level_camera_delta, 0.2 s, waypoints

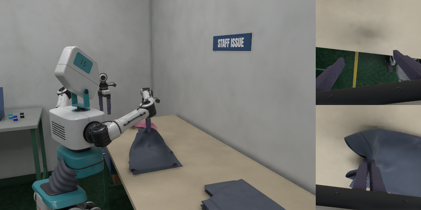R -69 539 1677, 5 99 -14, 34 -15 -93, 7. L -407 460 1925, 0 100 0, 58 0 -82, 128. Base. Camera 1441, 0 21 98, 100 2 0

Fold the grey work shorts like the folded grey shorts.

R508473477512500505498 L500500500 B500500500
